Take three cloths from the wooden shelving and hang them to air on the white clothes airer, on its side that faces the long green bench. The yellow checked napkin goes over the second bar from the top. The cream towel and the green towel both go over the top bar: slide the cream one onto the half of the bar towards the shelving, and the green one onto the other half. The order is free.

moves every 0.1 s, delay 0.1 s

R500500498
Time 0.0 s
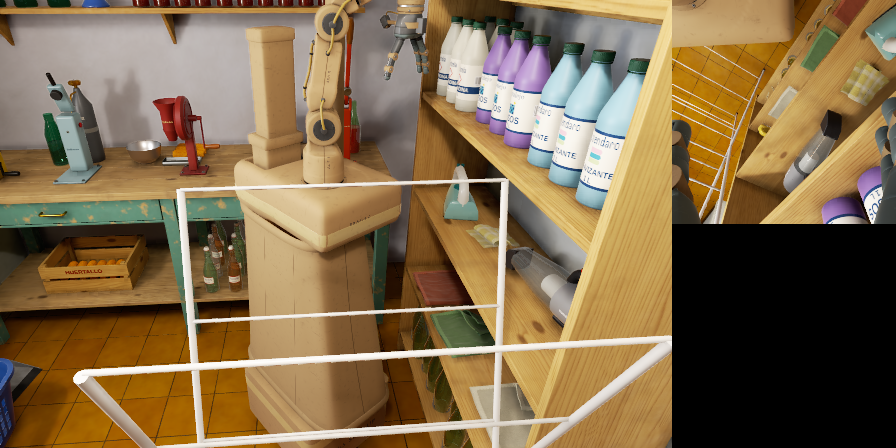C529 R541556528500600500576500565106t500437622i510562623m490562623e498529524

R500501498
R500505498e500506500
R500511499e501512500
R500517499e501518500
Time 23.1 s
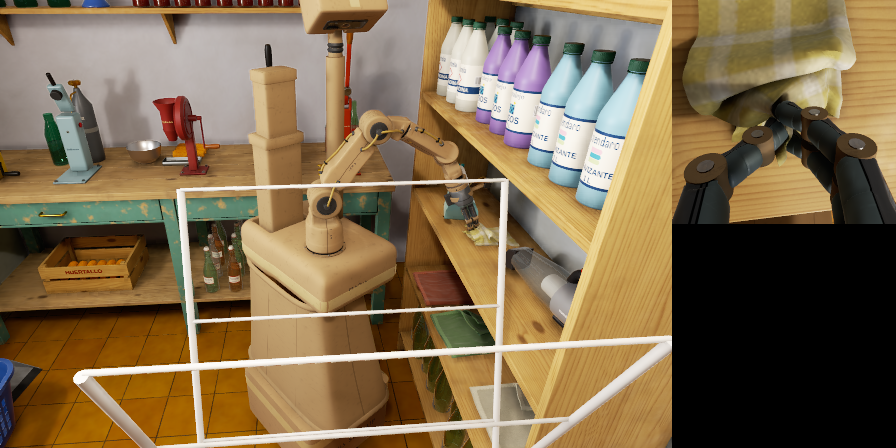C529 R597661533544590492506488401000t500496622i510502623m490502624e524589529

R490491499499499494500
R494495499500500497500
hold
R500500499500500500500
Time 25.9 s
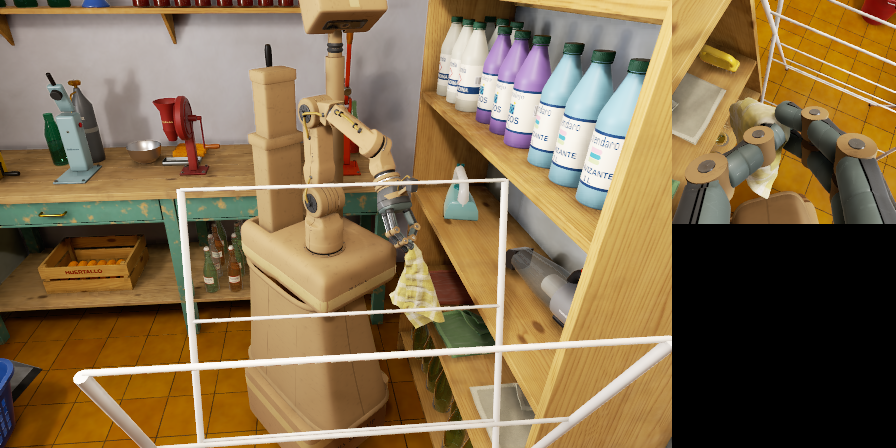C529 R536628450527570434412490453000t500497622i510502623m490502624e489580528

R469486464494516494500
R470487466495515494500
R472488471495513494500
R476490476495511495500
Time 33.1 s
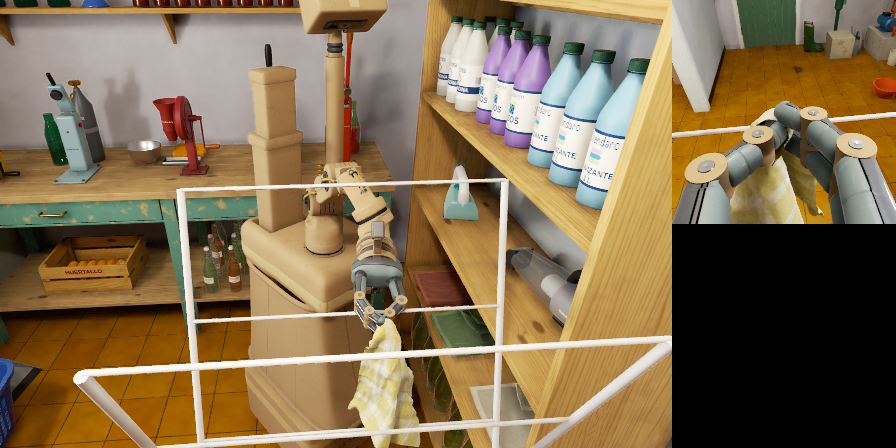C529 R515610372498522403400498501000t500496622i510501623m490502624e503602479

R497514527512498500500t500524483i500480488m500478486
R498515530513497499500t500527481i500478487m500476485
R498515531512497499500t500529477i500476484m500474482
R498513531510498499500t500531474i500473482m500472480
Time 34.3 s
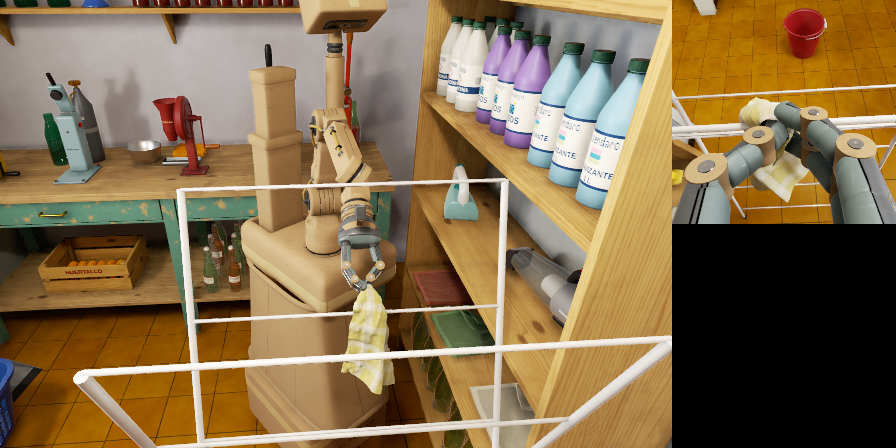C529 R512624411506556418400501493000t500497622i510501623m490502624e496582508

R499512522504502500500
R499513521504502501500
R498514521505501501500
R498515518505501500500t500527480i500477485m500475484
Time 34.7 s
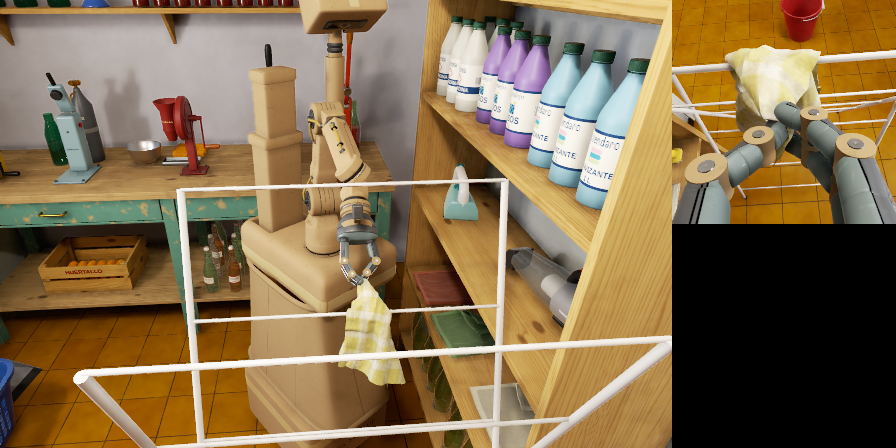C529 R511630423504561421400500496000t500497622i510501623m490502624e494580517

R499516514504502500500t500522485i500481489m500480488
R500518510505502500500t500517491i500486493m500485492
R500520506505502500500t500516491
R500522502506503500500
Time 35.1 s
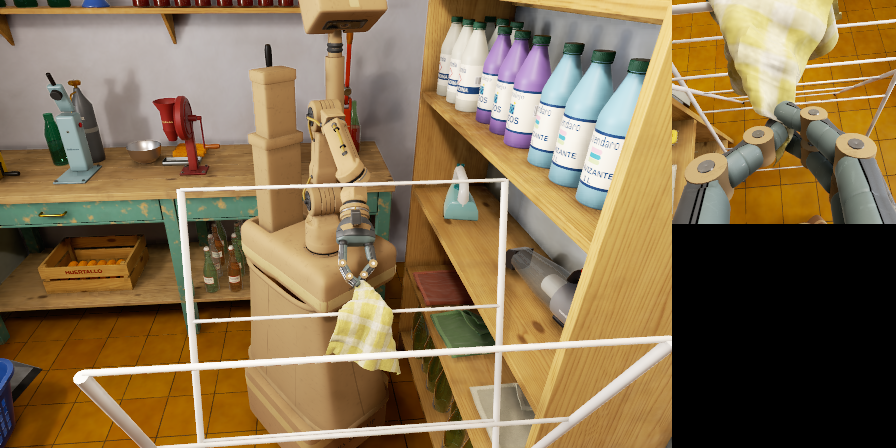C529 R511636429502565424400501498000t500497622i510501623m490502624e494580519

R500521499506503500500i500486493
R500521498505502500500
R501520497505502500500
R501517496505502500500
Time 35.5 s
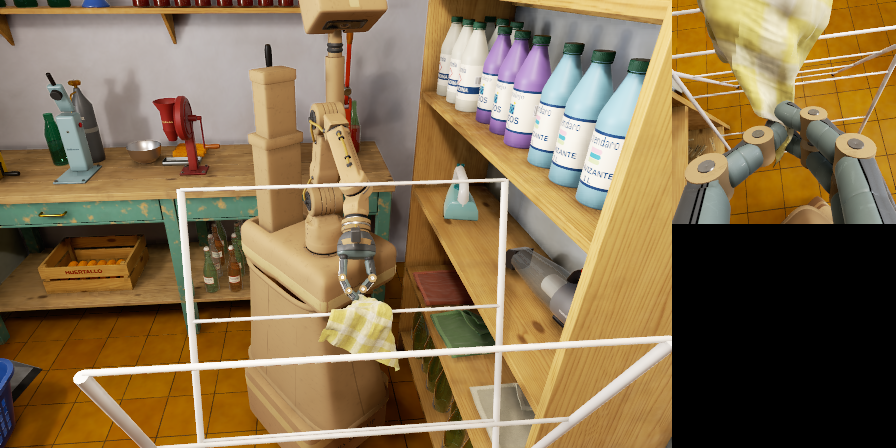C529 R510646429499572430400501502000t500497622i510502623m490502624e496581512

R500515494504502500500
R500513493503502500500
R501512493502502500500
R501511492502502500500
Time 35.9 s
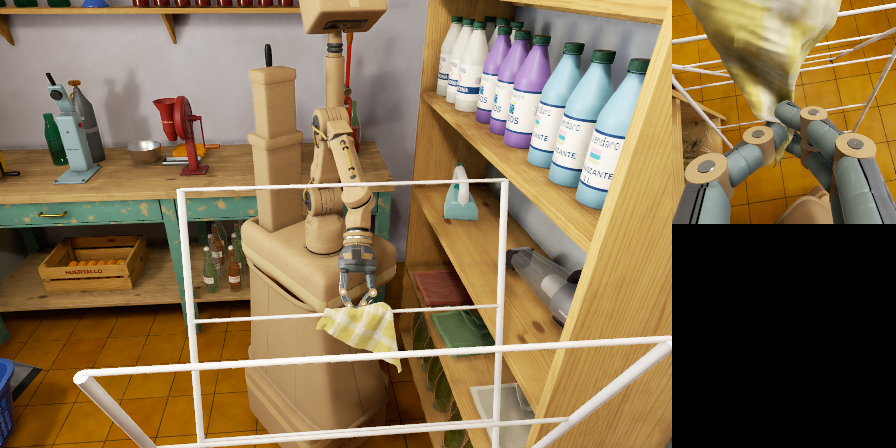C529 R511652427497575434400500505000t500497622i510502624m490502624e498582508

R500511492502502500500
R500510492502501499500
R500510493502501499500
R500508493
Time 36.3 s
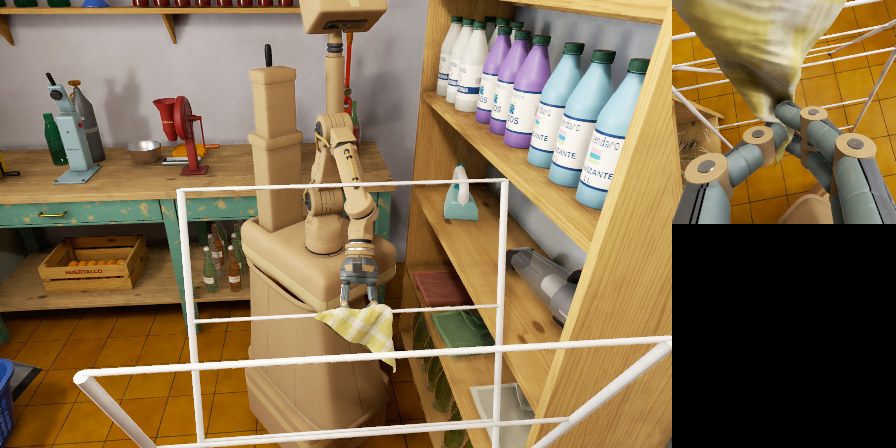C529 R511657424496577437400501507000t500497622i510502624m490502624e500584501

R500506494501501500500
R500504497
hold
hold
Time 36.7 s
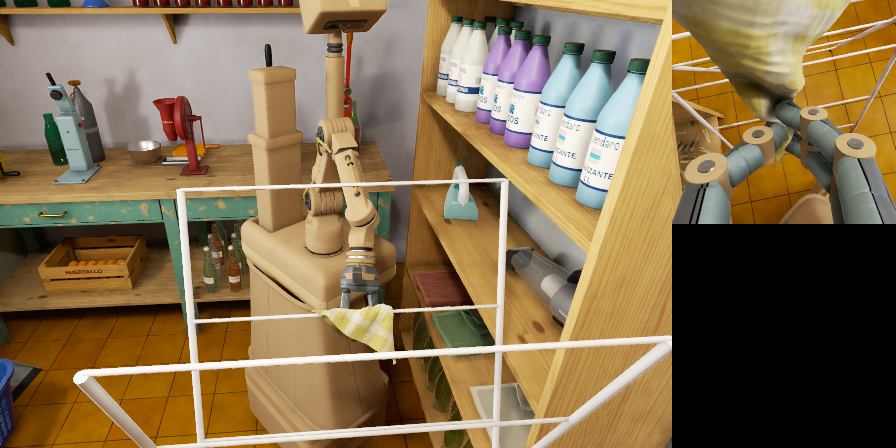C529 R511659422495578438400501509000t500497622i510502624m490502624e500585499

hold
hold
hold
hold
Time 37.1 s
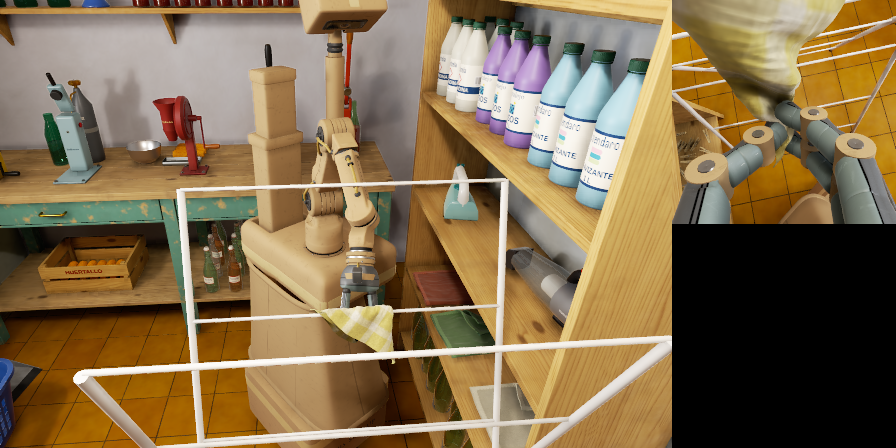C529 R511659422495578438400501509000t500497622i510502624m490502624e500585499

hold
hold
hold
hold
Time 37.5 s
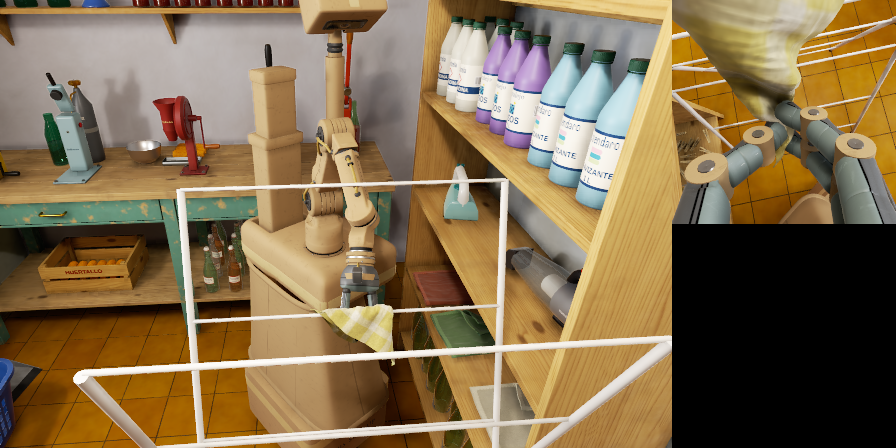C529 R511659422495578438400501509000t500497622i510502624m490502624e500585499

hold
hold
Rt500509494i500494495m500493495
Rt500490500i500512500m500511500
Rt500474501i500527500m500526500
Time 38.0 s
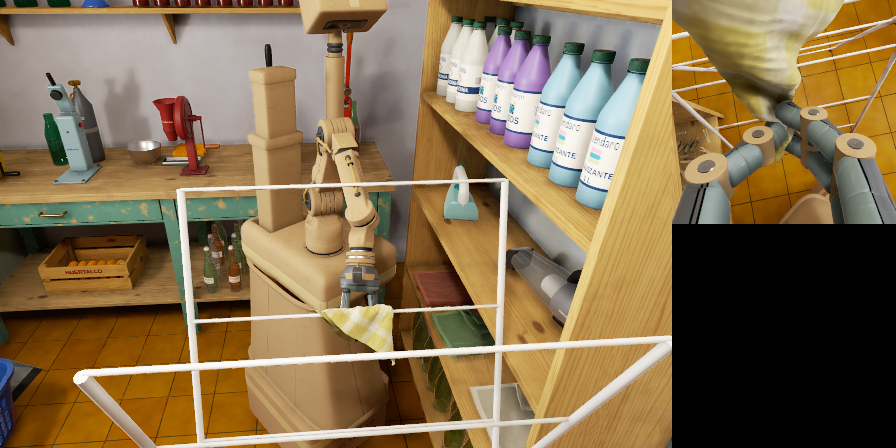C529 R511659422495578438400501509000t500497622i510502623m490502624e500585499

Rt500470501i500530500m500529500
Rt500476500m500524499
Rt500489499i500512499m500512499
Ri500504500
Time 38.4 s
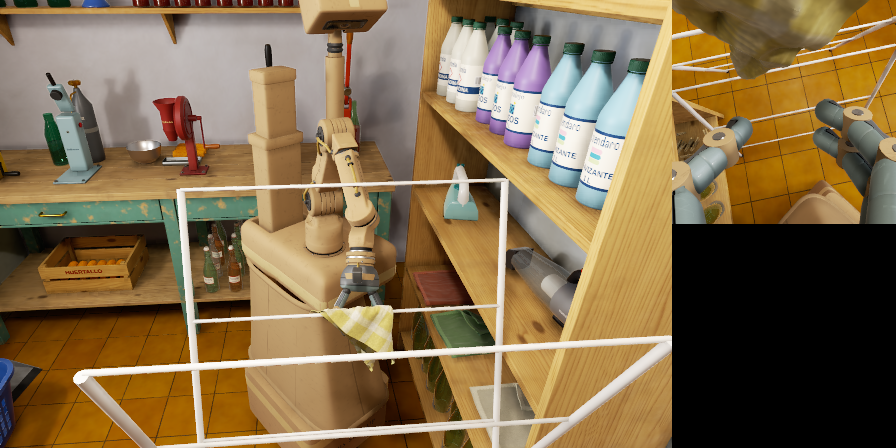C529 R511659422495578438400501509042t500471622i510528623m490527624e500585499

hold
R500500502501499500500
R499500505502498501500
R498499509504497501500
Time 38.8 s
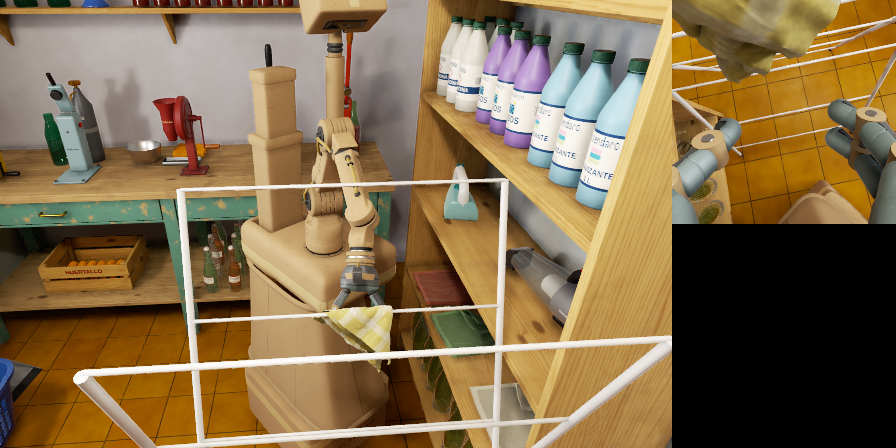C529 R511659423496579438400500508050t500467622i510532623m490532623e500585500

R498499511505496500500
R499499512504495500500
R501498514504494500500
R507496518504492500500
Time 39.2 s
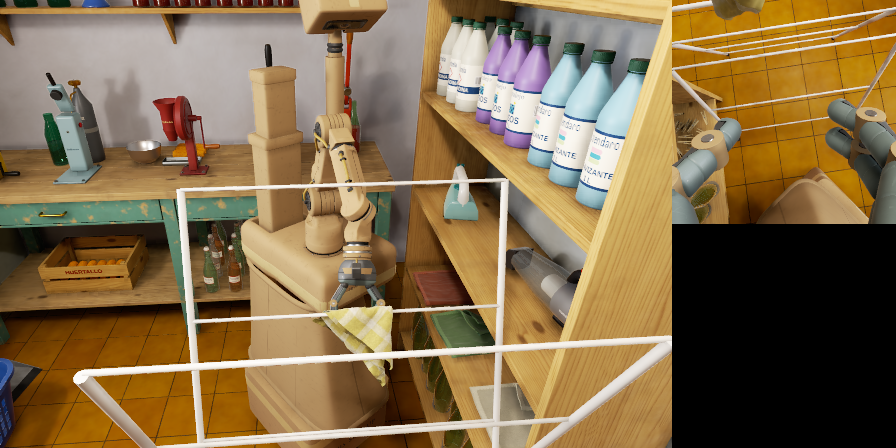C529 R511659428498582442400499502050t500467622i510532623m490532623e499584503

R513494521503490501500
R520490526502487501500
R526487531502485501500
R529486536501483501500
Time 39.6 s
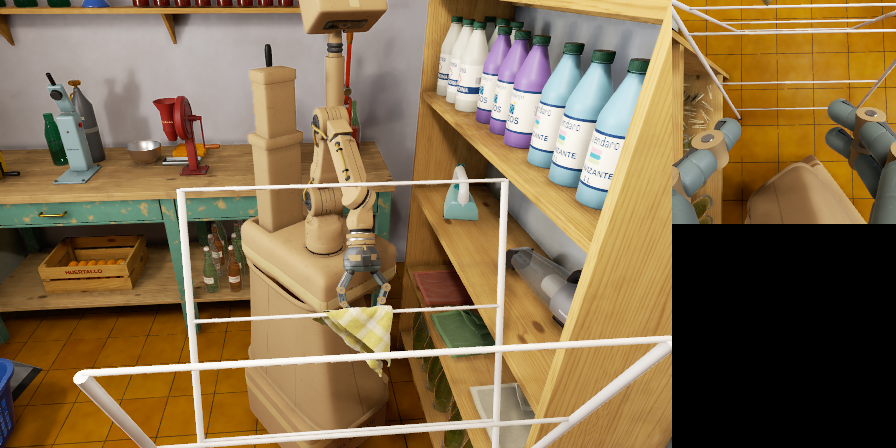C529 R516656437506584446401498487050t500467622i510532623m490532623e497581511

R531486538501481501500
R531486539501481500500
R529486539500481500500
R527486539500481499500
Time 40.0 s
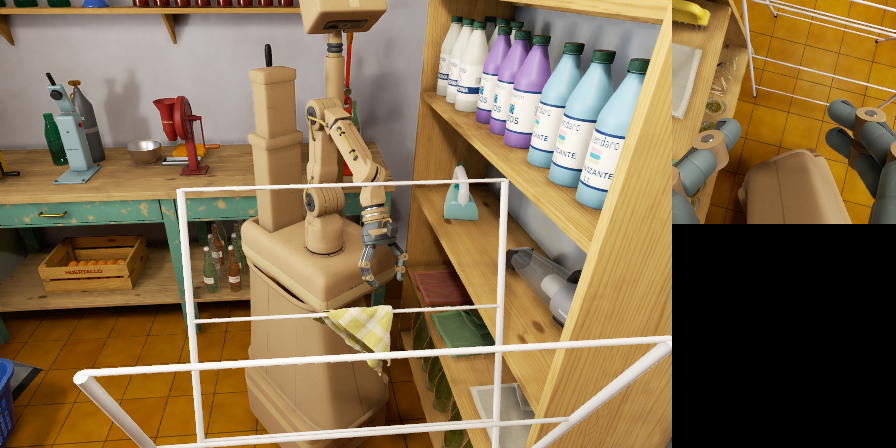C529 R529649454518584449408497461050t500467622i510532623m490532623e493580523

R526487538500481498500
R525487538500480498500
R523487538500480498500
R521487538500481497500
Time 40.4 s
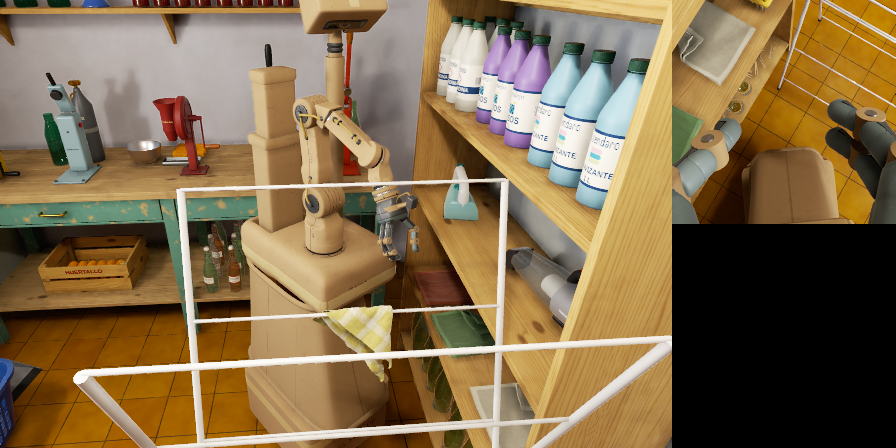C529 R541643472533583455423497436050t500467622i510532623m490532623e484581531

R520487538500481497500
R518487538500481497500
R517488538500481497500
R515487537500480496500
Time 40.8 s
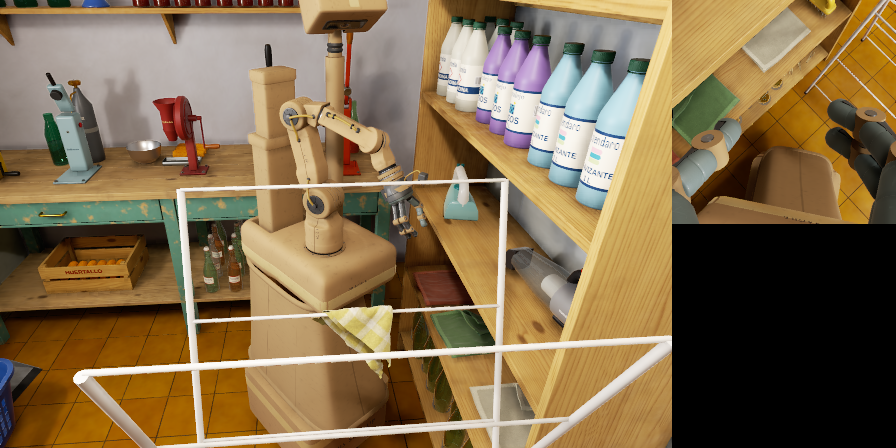C529 R550637489548581466444498417050t500467622i510532623m490532623e476583532

R513487537500481495500
R511487537500481495500
R509486536500481495500
R507486534500482495500
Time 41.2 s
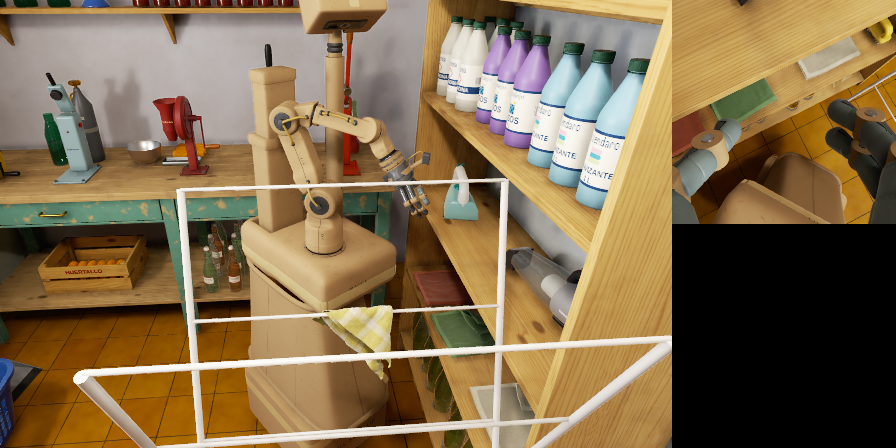C529 R555632506560577480469499405050t500467622i510532623m490532623e469585529

R505487532500483495500
R504489528500485495500
R502490523500488496500
R501494514500492497500
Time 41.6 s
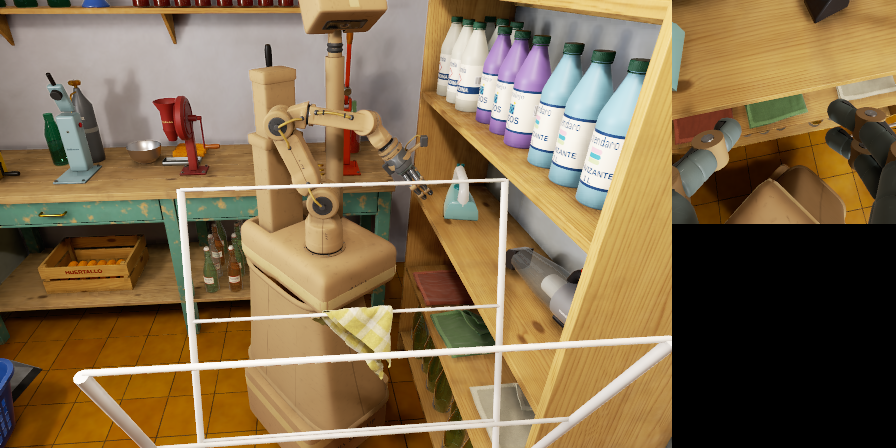C529 R558626520569572495494499400050t500467622i510532623m490532623e466586525

R500498505
hold
hold
hold
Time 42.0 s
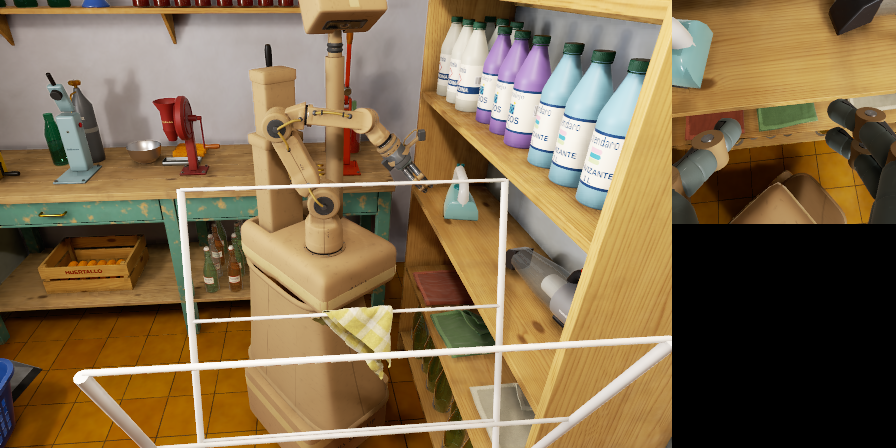C529 R558625524571571500501499400050t500467622i510532623m490532623e465587523

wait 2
R500503498e501503501
R500507498e501507501
R500512498e501512500
R500516499e501516500
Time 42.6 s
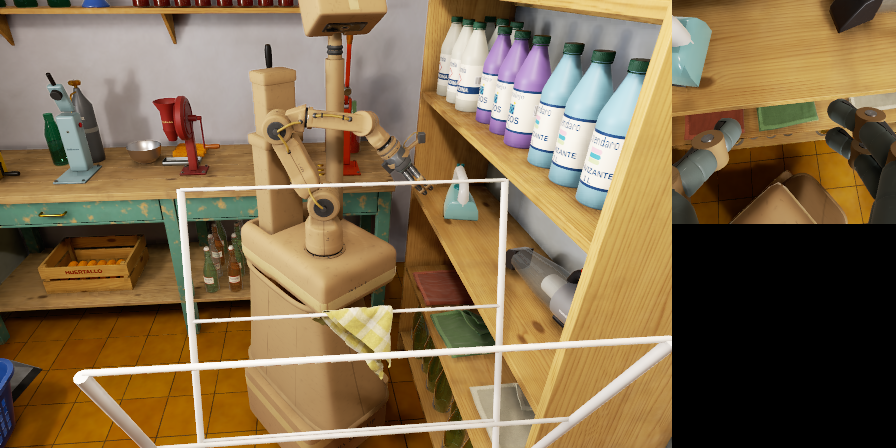C529 R558628524571571500501499400050t500467622i510532623m490532623e465590523

R500519499e500519500
R500522498e500520501
R500525498e500520501
R500522499e500520500
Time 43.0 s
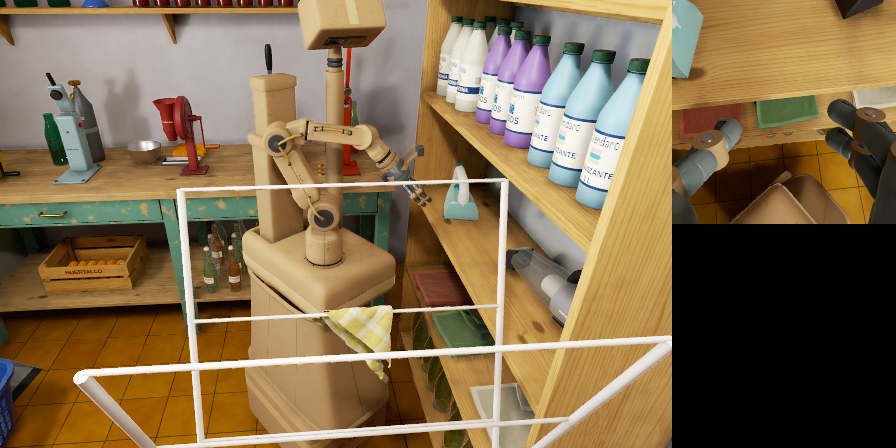C529 R558636524571571500501499400050t500467622i510532623m490532623e465596523

R500521499e500520500
R500521498e500520501
R500519498e500520501
R499519499e500520500
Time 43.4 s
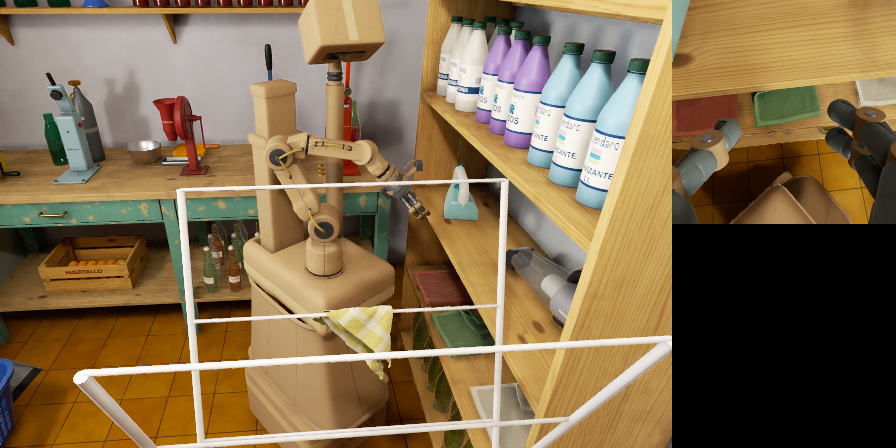C529 R558646524571571500501499400050t500467622i510532623m490532623e465605523

R499519499e500520500
R500520498e500520501
R500520498e501520501
R500519499e501520500
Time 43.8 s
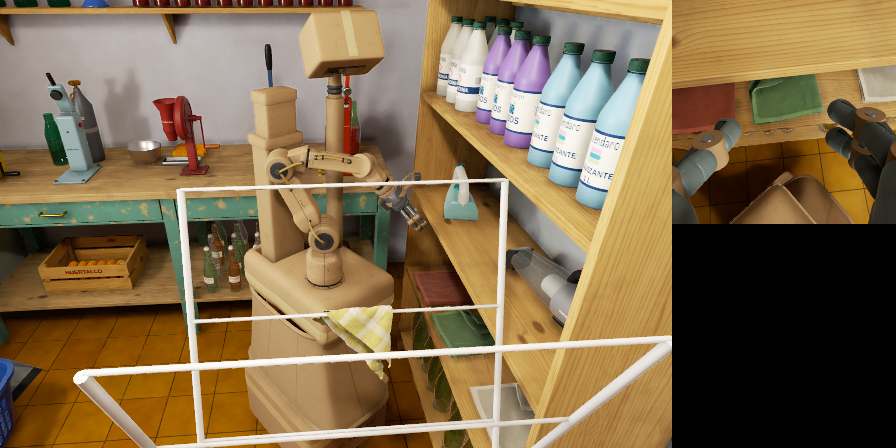C529 R558654524571571500501499400050t500467622i510532623m490532623e465614523

R500520499e501520500
R500520499e500520501
R500519498e500520501
R500520498e500520501
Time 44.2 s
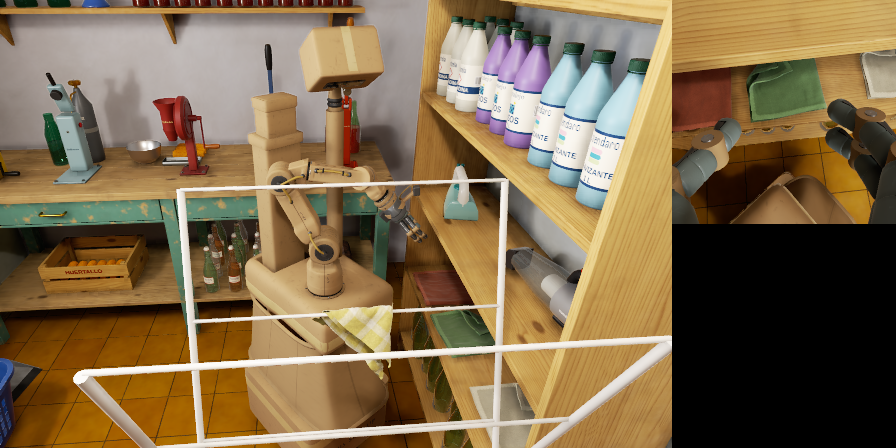C529 R558663524571571500501499400050t500467622i510532623m490532623e465622523

R500520499e500520500
R500520499e500520500
R500520499e500520500
R500520499e500520500
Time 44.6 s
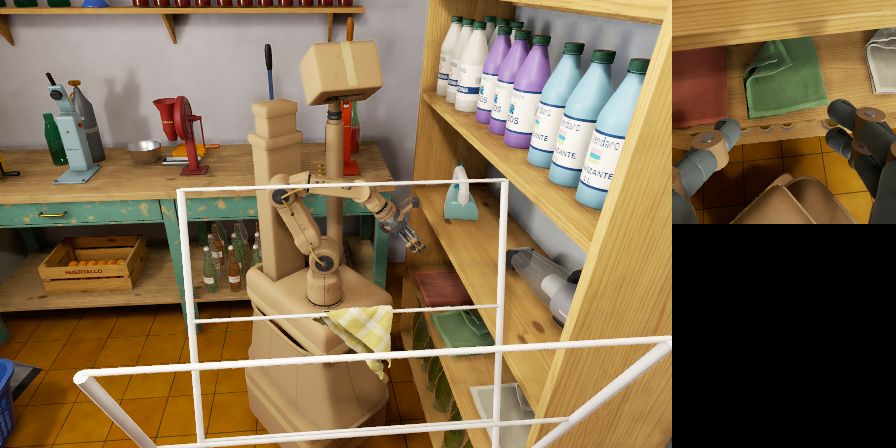C529 R558672524571571500501499400050t500467622i510532623m490532623e465631523

R500520499e500520501
R499519498e500520501
R499520498e500520501
R500520499e501520500
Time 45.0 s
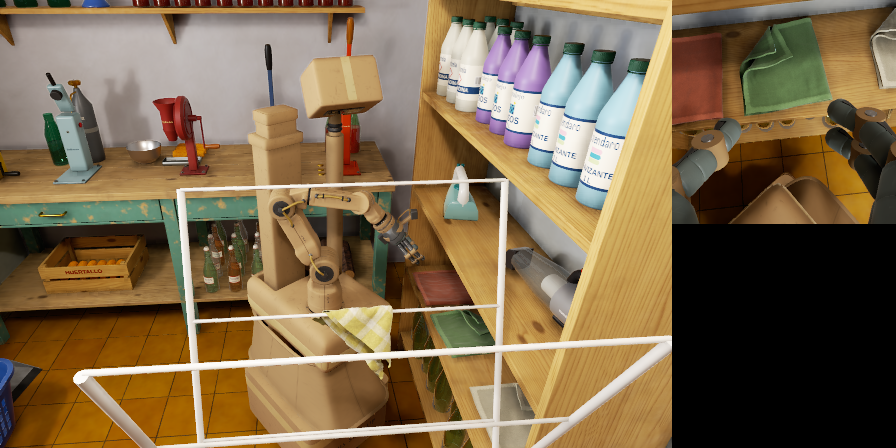C529 R558681524571571500501499400050t500467622i510532623m490532623e465640523

R500519499e501520500
R500519499e500520500
R500519499e500520500
R500517499e501520500
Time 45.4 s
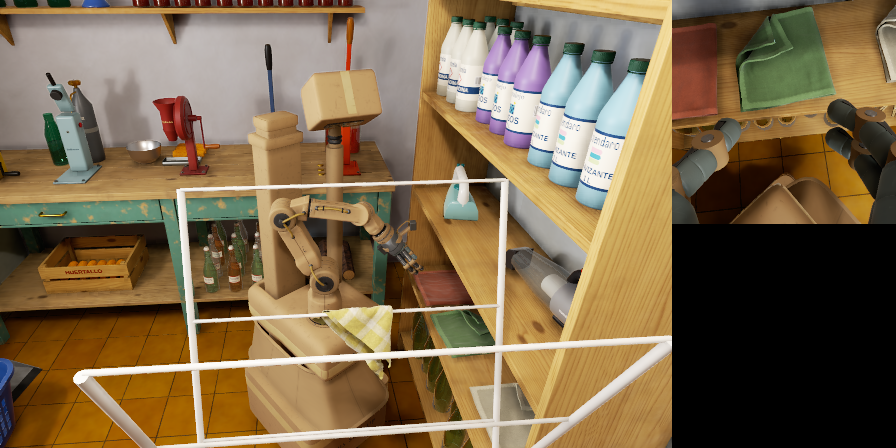C529 R558690524571571500501499400050t500467622i510532623m490532623e465649523

R500512499e501518501
R500508499e501512501
hold
hold
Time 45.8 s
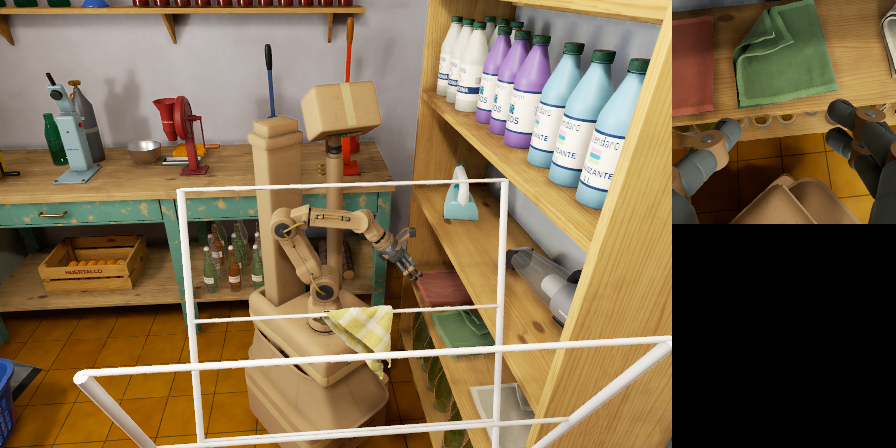C529 R558694524571571500501499400050t500467622i510532623m490532623e465657523

hold
hold
R502509500500501502500t500501500i500498500m500498500
R505518502500502505500t500503500
R506525504500503507500t500511499i500491499m500491499
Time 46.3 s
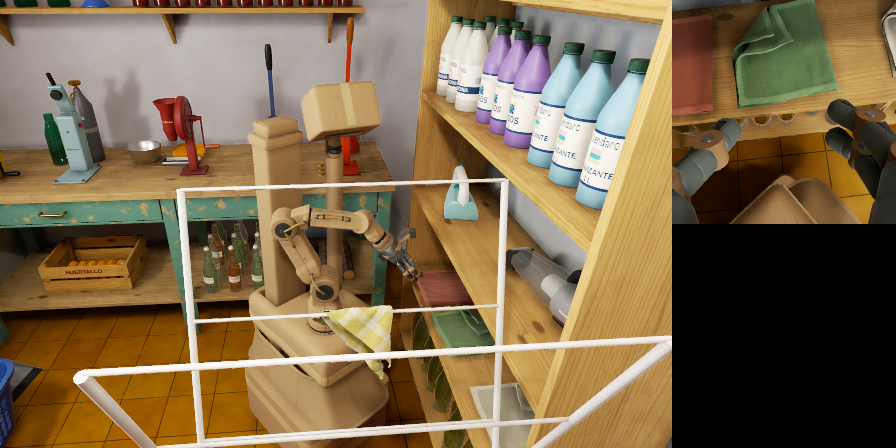C529 R559697525569572499500499400049t500467622i510531623m490531623e467655522

R507528505500503507500t500502500i500498500m500498500
R508530506500503507500t500510499i500492499m500492499
R509530507499503507500t500497500i500502500m500502500
R510529509499503506500t500497500
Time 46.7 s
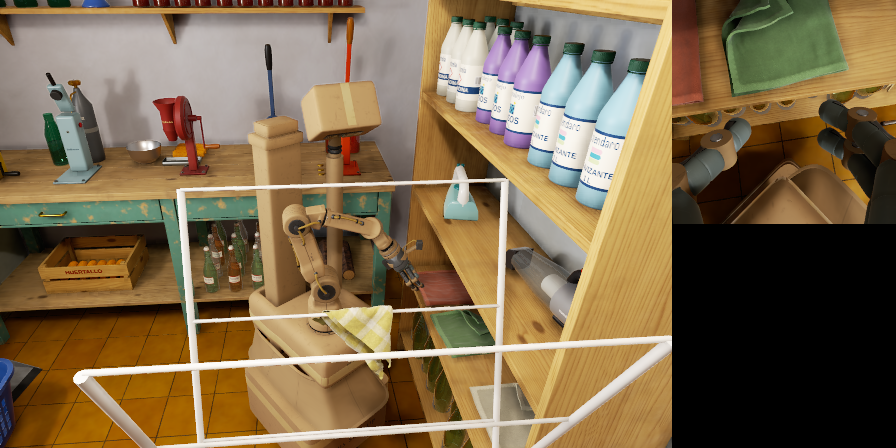C529 R562708527562579496496499400039t500473622i510526623m490526623e475652521

R512529509499503506500t500495501
R515528510499503506500
R517527511499503505500
R518527511499504504500
